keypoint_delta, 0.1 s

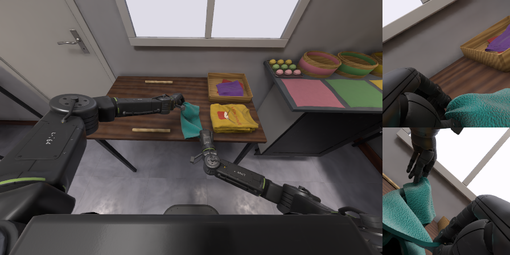R 55 574 375, -6 72 69, -5 -70 71, 0, tips 12 31 105, 18 42 105, 3 40 106, -11 38 102, -24 40 92. L -49 525 548, 29 92 28, -12 32 -94, 7, tips 14 -29 104, 18 -51 107, 3 -48 105, -11 -41 103, -23 -42 92. Base. Head 0 54. Camera 1384, 0 81 59, 100 0 0

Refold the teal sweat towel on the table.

R502508502t503525489i498487494m501493497r500501500 L500500500500497507499502493t501479491i499516493m500506497l500500500 E501500
